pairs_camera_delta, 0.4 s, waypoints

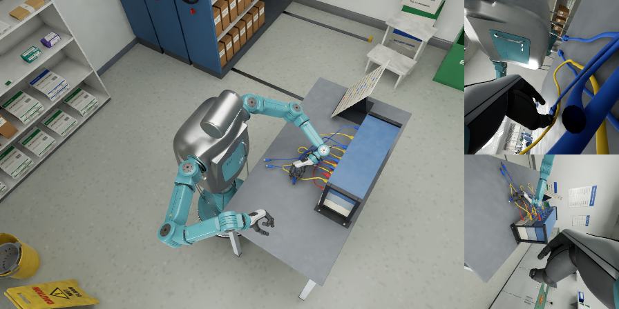R 154 312 1365, 60 68 41, 57 -73 38, 14, tips 15 26 124, 15 68 126, 6 44 74. L 360 133 1871, -24 90 36, 96 15 25, 15, tips 15 -26 125, 15 -68 126, 6 -43 74. Base. Camera 2526, -9 -52 -85

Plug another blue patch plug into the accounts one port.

R: position x=+0 y=+0 z=+0 thumb thumb_x=+0 thumb_y=+0 thumb_z=+0 index index_x=+0 index_y=+0 index_z=+0 middle middle_x=+0 middle_y=+0 middle_z=+0 | L: position x=+1 y=+7 z=+10 rotation rx=+0.0 ry=-0.2 rz=-0.4 grip=+1 thumb thumb_x=+0 thumb_y=+0 thumb_z=+0 index index_x=+0 index_y=+0 index_z=+0 middle middle_x=+0 middle_y=+0 middle_z=+0
